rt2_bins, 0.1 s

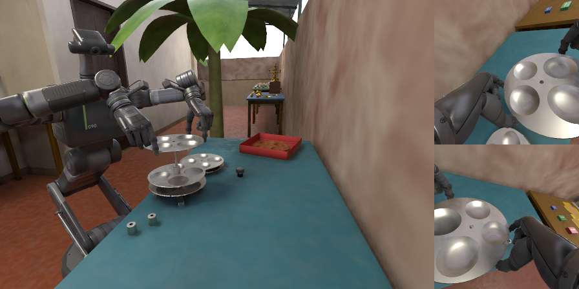R 576 -95 193, 3 20 -98, 98 -18 0, 51, tips 11 3 124, 14 93 125, 6 43 72, -10 40 65, -21 39 58. L 608 87 193, -4 -20 -98, -99 17 0, 52, tips 12 -1 124, 13 -92 125, 6 -44 73, -10 -40 65, -22 -40 59. Base. Camera 1155 -502 407, -58 76 -30, 80 60 -3

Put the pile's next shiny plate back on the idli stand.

0 127 128 127 128 128 128 126 128 128 128 128 128 128 128 128 128 128 128 128 128 128 128 127 129 126 128 128 128 123 128 128 128 128 128 128 128 128 128 128 128 128 128 128 128 128 128 128
